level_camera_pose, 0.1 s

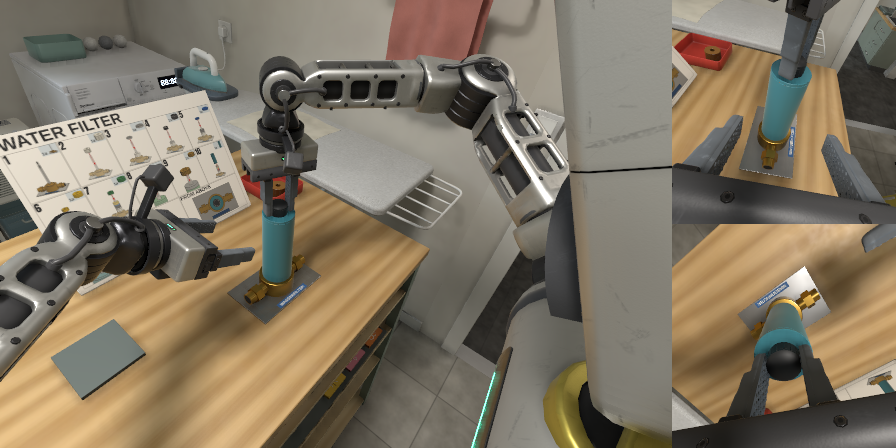R -54 373 499, 0 100 0, -85 0 -53, 31. L -123 382 407, 53 49 69, 80 0 -61, 80. Base. Camera 584, 8 63 78, 99 -13 0
R487593375500600500415500447031 L469595352553549569580500439080 B500500500

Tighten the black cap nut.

R487593375500600500400500496000 L469596352553550569580500439080
